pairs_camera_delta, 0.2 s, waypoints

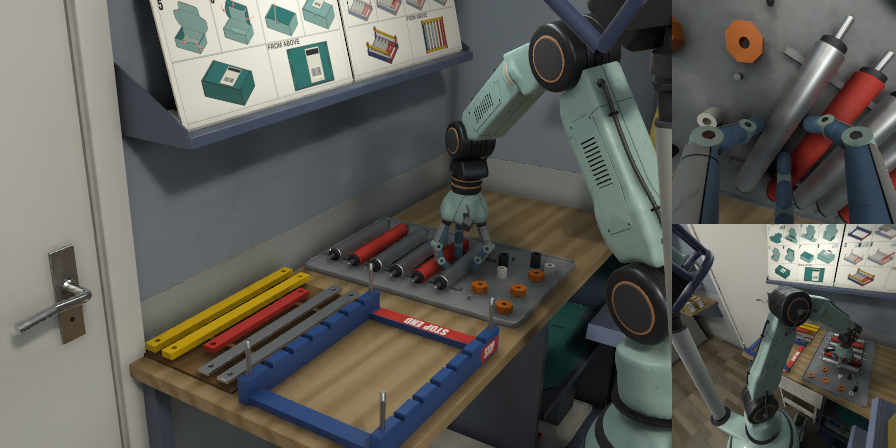R 248 72 1575, -2 92 39, -82 -23 52, 50, tips 0 -33 147, 28 17 146, -28 17 146. Base. Camera 1527, -1 -93 -37

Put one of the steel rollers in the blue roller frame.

position x=+0 y=+4 z=+1 grip=+1 thumb thumb_x=+0 thumb_y=+0 thumb_z=+0 index index_x=+0 index_y=+0 index_z=+0 middle middle_x=+0 middle_y=+0 middle_z=+0 | base forward=+0 left=+0 turn_left=+0.0
